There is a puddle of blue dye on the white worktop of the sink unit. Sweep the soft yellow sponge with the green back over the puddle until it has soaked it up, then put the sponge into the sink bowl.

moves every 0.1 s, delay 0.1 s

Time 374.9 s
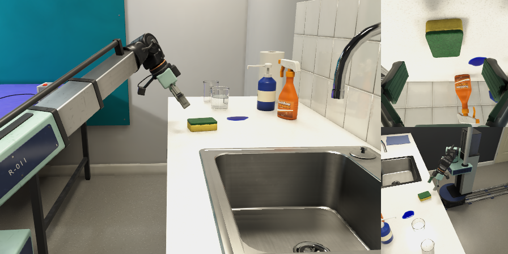C516 R499567544555582512481499598096e457528516

hold
hold
R506507501
R513514503
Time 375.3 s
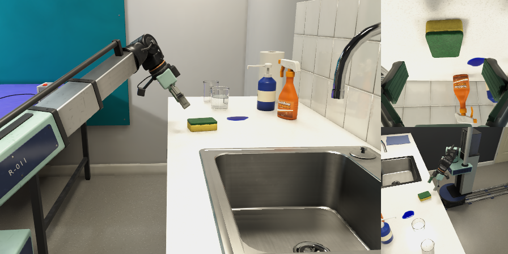C516 R498567544556582512479500598096e457529516

R521523505
R525527505
R527529506
R527529506
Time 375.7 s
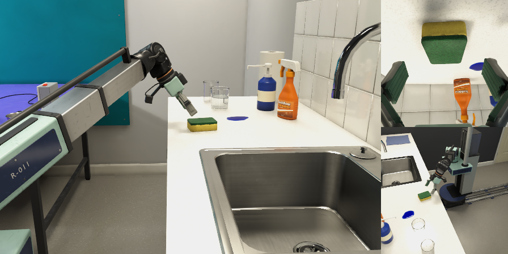C516 R505575546556582512479500598096e462534518

R523525505
R518519504
R510511502
hold
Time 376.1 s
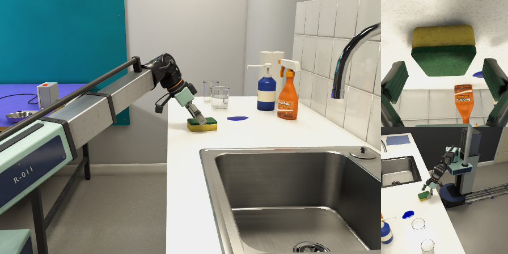C516 R513583548556582512479500598096e469542519

hold
R500500500500500500460
R500500500500500500460
R500500500500500500460
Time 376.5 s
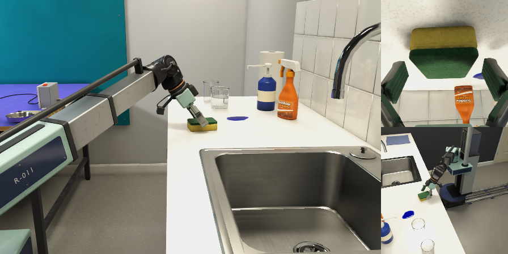C516 R514584548556582512479500598091e470543520

R500500500500500500464
hold
hold
hold
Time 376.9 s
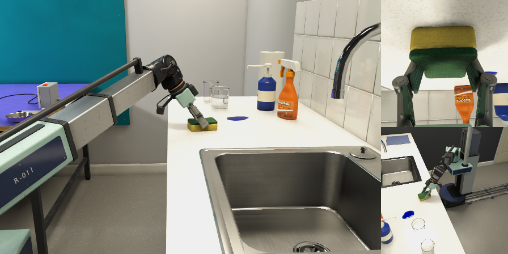C516 R513584548556582512479500598057e470543520

hold
hold
hold
hold
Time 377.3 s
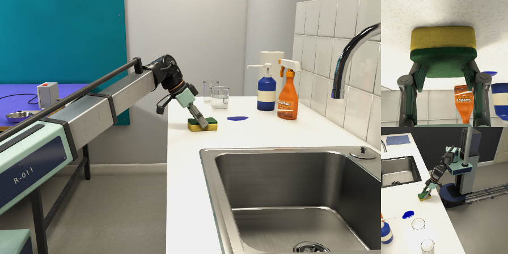C516 R513583548556582512479500598049e470543520

hold
R506493503
R513485506
R525478512
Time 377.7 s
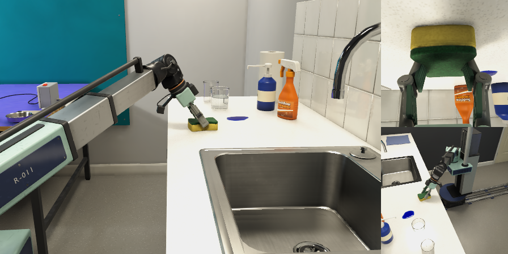C516 R514582548556582512479500598048e470542520

R535477517
R545484522
R551492525
R553501525
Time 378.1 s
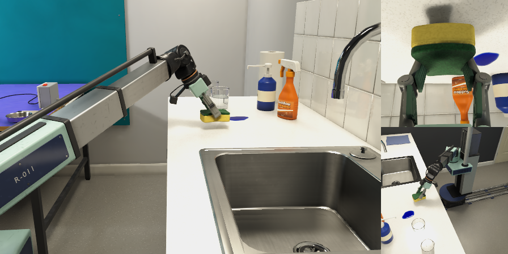C516 R527576554556582512479500598048e480536525

R551508524
R542513519
R531514514
R517510508
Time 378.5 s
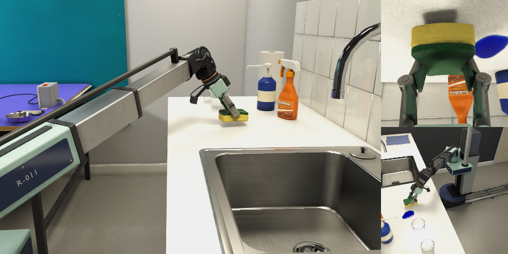C516 R543578561556582512479500598048e497537534

R508505504
hold
hold
hold
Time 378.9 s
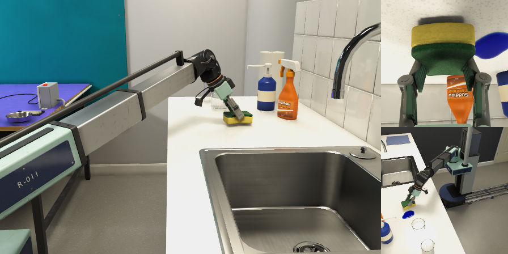C516 R546580563556582512479500598048e501539536

R500506501
R499512503
R497512510
R496508518
